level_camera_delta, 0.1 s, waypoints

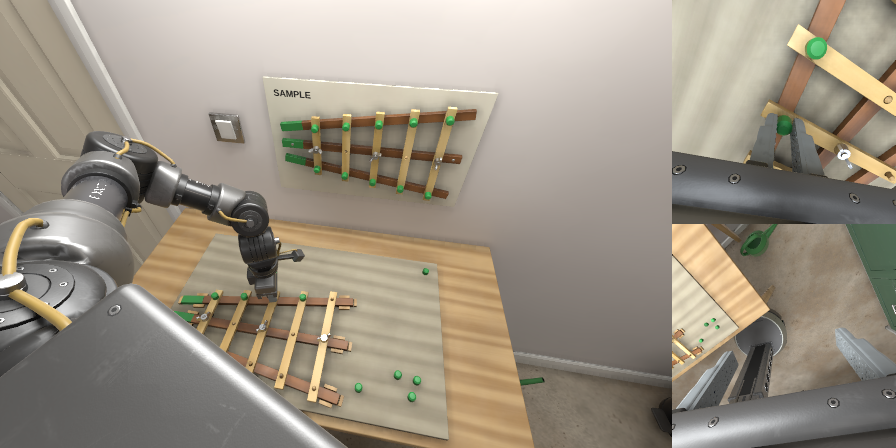R 519 242 65, 0 100 0, 84 0 -54, 110. L -171 721 422, 0 100 0, 13 0 -99, 17. Base. Head 33 47. Camera 781, 0 73 69, 100 0 0

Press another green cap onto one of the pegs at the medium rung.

R500500500 L500521500500500500483 B499500499
